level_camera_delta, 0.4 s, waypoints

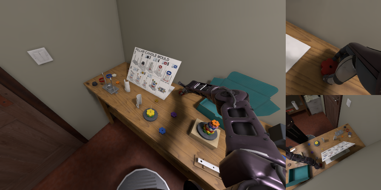R 325 557 562, -23 95 20, 65 0 76, 27, tips 13 12 105, 13 66 105, 5 37 62, -8 34 55, -18 33 50. Base. Camera 571, 0 72 69, 100 0 0

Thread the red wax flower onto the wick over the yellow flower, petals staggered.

R499494499500500500482t501515498i502485498m500500497r500500497l500500498 B500500500
